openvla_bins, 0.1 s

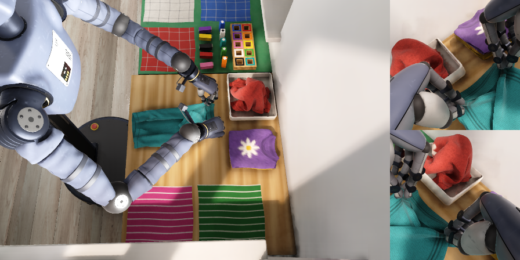R 66 -12 1249, -2 15 99, 91 -40 8, 0, tips 15 43 124, 22 51 126, 4 50 126, -12 47 122, -28 49 109. L 53 -115 1289, 3 56 83, -98 -14 13, 0, tips 14 -39 125, 20 -50 126, 4 -51 125, -12 -47 122, -28 -49 109. Base. Camera 1985, 1 -37 -93

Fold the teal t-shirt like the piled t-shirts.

127 126 122 128 128 128 0 128 128 128 128 128 128 128 128 128 128 128 128 128 128 128 127 126 122 127 129 128 0 128 128 128 128 128 128 128 128 128 128 128 128 128 128 128 128 128 128
